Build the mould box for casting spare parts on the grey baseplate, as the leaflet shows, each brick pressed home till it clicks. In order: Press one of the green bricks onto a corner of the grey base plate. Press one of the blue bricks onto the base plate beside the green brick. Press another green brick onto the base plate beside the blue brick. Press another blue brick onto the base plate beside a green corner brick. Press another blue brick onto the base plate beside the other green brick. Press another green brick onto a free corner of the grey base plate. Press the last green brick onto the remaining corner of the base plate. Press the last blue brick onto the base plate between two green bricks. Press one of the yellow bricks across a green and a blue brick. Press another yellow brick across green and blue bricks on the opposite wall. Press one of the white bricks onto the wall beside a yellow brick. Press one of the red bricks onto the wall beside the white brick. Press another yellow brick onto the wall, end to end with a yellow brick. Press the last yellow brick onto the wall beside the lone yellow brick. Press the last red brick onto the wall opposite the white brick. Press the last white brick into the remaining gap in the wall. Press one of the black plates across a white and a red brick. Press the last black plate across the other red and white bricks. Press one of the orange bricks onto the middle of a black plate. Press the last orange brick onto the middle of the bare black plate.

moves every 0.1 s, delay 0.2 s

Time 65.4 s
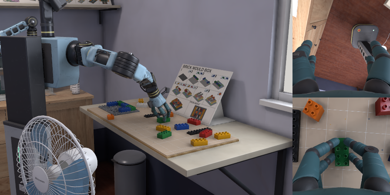C512 R525618662537589526558500418007t519489631i519512632m481522631r481481630e482542580 L329554766500600500583500445112t519566631i519434631m481434631r481566631e275533724

hold
R500489501500497500500
R498479506500493500500
R489471520500486500500
R478470536500480500500
R466476551500475500500
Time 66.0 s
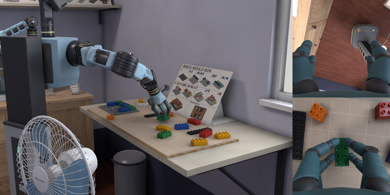C512 R524613664535589529564500423007t519489631i519512632m481522631r481481630e481542579 L329554766500600500583500445112t519566631i519434631m481434631r481566631e275533724

R458485559500472500500
R451492562500470500500
R448496561501470500500
R444499559501470501500
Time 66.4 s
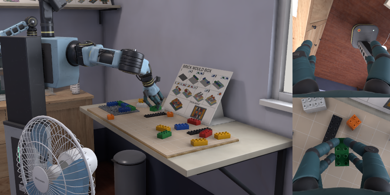C512 R511606684525589538584499446007t519489631i519512632m481522631r481481630e490539589 L329554766500600500583500445112t519566631i519434631m481434631r481566631e275533724

R442499556501470501500e527489556 Le501500500
R439499554501470501500e524487561 Le501500500
R437499551501470501500e518486564
R435500547501469500500 Le500499498
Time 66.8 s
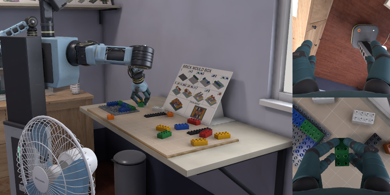C512 R491606704510589544598500479007t519489631i519512632m481522631r481481630e500535608 L329554766500600500583500445112t519566631i519434631m481434631r481566631e275533724

R433500544501469500500
R431500541500469500500
R429500539500470501500
R431502535501471501500
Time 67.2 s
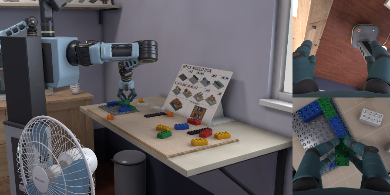C512 R468606720494590544599499515007t519489631i519512632m481522631r481481630e504532631 L329554766500600500583500445112t519566631i519434631m481434631r481566631e274533724

R436503531501474501500e487499559
R450506523501479501500
R464507515501485501500
R480506508501491501500
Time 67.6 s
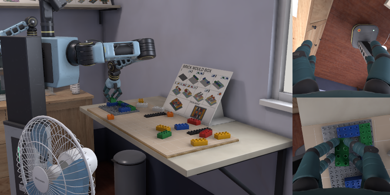C512 R446607732480590539589500545007t519489631i519512632m481522631r481481630e500532652 L328554766500600500583500445112t519566631i519434631m481434631r481566631e274533724

hold
hold
hold
hold
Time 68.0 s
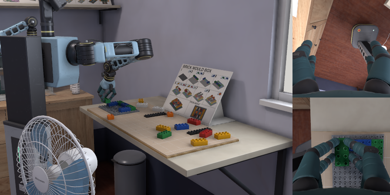C512 R441609734476589538585500552007t519489631i519512632m481522631r481481630e499533657 L328554766500600500583500445112t519566631i519434631m481434631r481566631e274532724

hold
hold
R501500498
R501500497
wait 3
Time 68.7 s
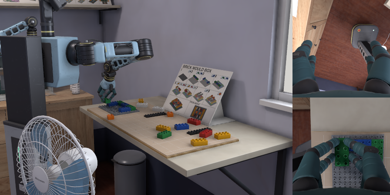C512 R441609734476589538585500552007t519489631i519512632m481522631r481481630e499533657 L328554766500600500583500445112t519566631i519434631m481434631r481566631e274532724

R500504498501500500500
R500508497501501499500
R500511497
R501512498
